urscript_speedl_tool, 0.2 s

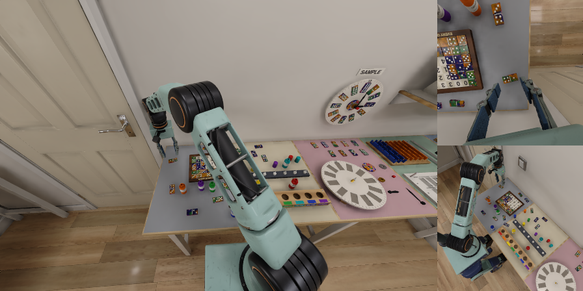R -259 575 524, 0 100 0, -96 0 -28, 55. Base. Head -3 45. Camera 1500, 0 71 71, 100 0 0

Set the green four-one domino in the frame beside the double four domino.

speedl(in_tool([0.000, 0.000, 0.066, 0.00, 0.00, 0.00]), a=5)
rq_move(154)
set_base([0.000, 0.000, 0.00])
set_head([0.00, 0.00])
